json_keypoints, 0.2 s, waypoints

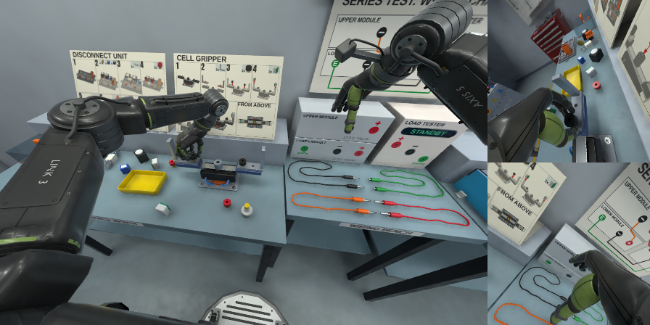R 555 -200 303, 0 0 -100, 100 0 0, 96, tips 15 -12 123, 21 106 124, 4 106 125, -13 107 122, -28 104 102. L 530 269 122, -1 1 -100, 42 -91 -1, 24, tips 15 -27 124, 25 -66 125, 6 -66 125, -10 -40 61, -21 -40 55. Base. Camera 105 11 530, 71 10 -70, 15 -99 0
{"right": {"points": [554.8, -199.9, 422.6, 496.6, -199.9, 302.7, 612.6, -199.8, 302.5], "thumb": [15.0, -11.9, 123.1], "index": [21.1, 105.6, 124.2], "middle": [3.9, 106.2, 125.3], "ring": [-12.5, 106.7, 121.6], "little": [-28.2, 104.3, 102.2]}, "left": {"points": [531.2, 268.1, 242.0, 539.5, 248.9, 121.7, 520.8, 289.0, 122.2], "thumb": [14.9, -26.7, 124.2], "index": [24.6, -65.6, 125.2], "middle": [6.3, -66.1, 124.7], "ring": [-9.7, -40.2, 61.1], "little": [-21.3, -39.5, 55.2]}, "base": [0.0, 0.0, 0.000]}

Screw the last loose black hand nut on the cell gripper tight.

{"right": {"points": [555.2, -199.9, 422.4, 496.9, -200.0, 302.5, 612.9, -199.9, 302.2]}, "left": {"points": [531.6, 267.8, 241.6, 542.0, 243.7, 121.4, 519.2, 293.4, 121.8], "thumb": [14.9, -21.2, 124.2], "index": [23.7, -71.3, 125.2], "middle": [6.2, -71.9, 124.8], "ring": [-9.7, -40.2, 65.1], "little": [-21.5, -39.2, 58.7]}, "base": [0.1, 0.0, 0.001]}
